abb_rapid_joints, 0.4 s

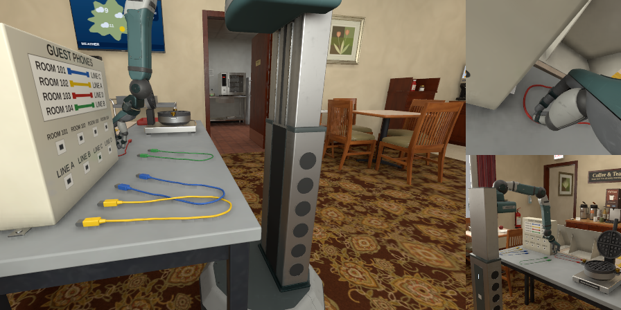R joints 18 89 85 -27 5, 552 -137 821, -6 7 -100, 93 -37 -8, 0, tips 15 40 124, 17 54 125, 6 43 71. Torso joints 937. Base. Camera 296 763 1023, -20 -94 -28, -98 21 0
MoveAbsJ [17.5,89.5,84.9,-26.8,4.9], vmax, fine, tool0;
g_MoveTo 0.0;
Set_thumb [14.5,40.1,123.7];
Set_index [17.4,53.9,125.4];
Set_middle [6.3,43.3,70.7];
Set_torso [936.5];
Set_base [0.0,0.0,0.0];

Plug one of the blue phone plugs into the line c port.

MoveAbsJ [16.8,94.2,82.3,-34.8,0.2], vmax, fine, tool0;
g_MoveTo 8.0;
Set_thumb [14.5,30.3,123.9];
Set_index [15.9,63.5,125.4];
Set_middle [6.3,43.4,74.5];
